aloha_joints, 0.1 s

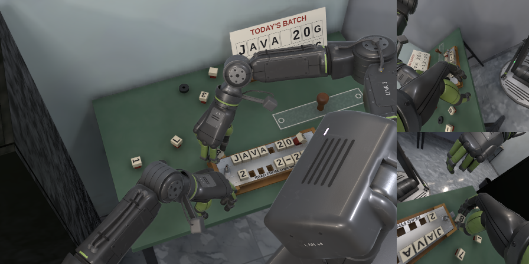R joints 75 55 -86 98 112 -63 -62, 432 -185 103, 0 -1 -100, -10 99 -1, 20, tips 15 29 125, 24 64 125, 6 63 126, -9 41 58, -21 40 53. L joints 72 24 -83 111 89 -62 -25, 325 -56 127, 1 0 -100, 30 95 0, 38, tips 15 -21 125, 24 -73 126, 6 -73 126, -10 -40 66, -21 -40 59. Torso joints 433. Base. Camera -29 304 1130, 43 -40 -81, -73 -68 -5
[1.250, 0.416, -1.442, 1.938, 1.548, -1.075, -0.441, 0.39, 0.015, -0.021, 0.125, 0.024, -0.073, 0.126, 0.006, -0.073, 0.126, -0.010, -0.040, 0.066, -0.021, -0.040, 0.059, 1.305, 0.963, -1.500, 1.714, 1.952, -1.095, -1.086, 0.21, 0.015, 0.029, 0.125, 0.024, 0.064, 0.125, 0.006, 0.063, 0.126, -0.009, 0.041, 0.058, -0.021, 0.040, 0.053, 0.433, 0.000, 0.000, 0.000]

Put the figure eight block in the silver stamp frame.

[1.251, 0.417, -1.442, 1.938, 1.548, -1.076, -0.440, 0.40, 0.015, -0.020, 0.125, 0.023, -0.074, 0.126, 0.006, -0.074, 0.126, -0.010, -0.040, 0.066, -0.022, -0.040, 0.058, 1.312, 0.951, -1.506, 1.681, 2.045, -1.331, -1.453, 0.06, 0.016, 0.040, 0.121, 0.023, 0.059, 0.124, 0.006, 0.056, 0.123, -0.010, 0.042, 0.057, -0.021, 0.040, 0.053, 0.433, 0.000, 0.000, 0.000]
